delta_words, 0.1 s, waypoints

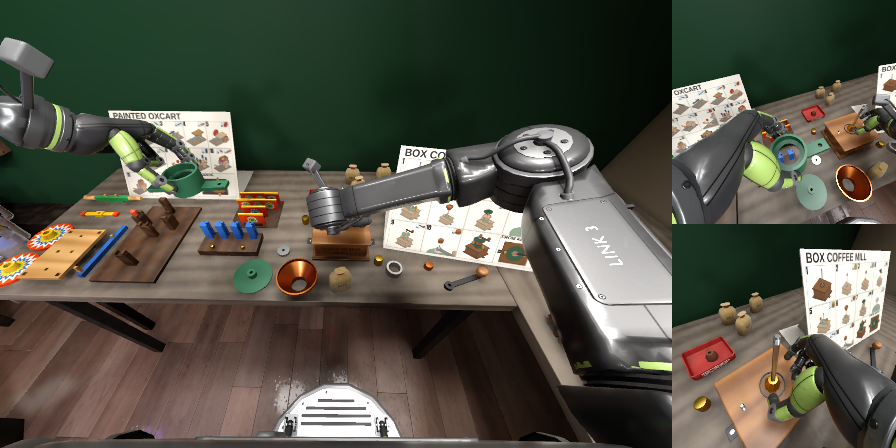R 25 432 437, -23 87 43, 87 -1 49, 40, tips 18 11 117, 17 87 121, 5 46 94, -10 40 66, -22 39 60. L -286 237 348, 49 87 -1, -2 0 -100, 52, tips 16 -12 125, 24 -79 125, 7 -79 125, -10 -43 56, -22 -42 51. Base. Head 0 47. Camera 559, 0 73 69, 100 0 0

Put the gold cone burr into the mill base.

R right 0 tipaway 0 open 38t498480507i503515504m500545531r500500500l501500499 L up 1 near 1 ccw 1 close 14t503469494i499516497m499513497r500501500l500500500 B500500500 E498499
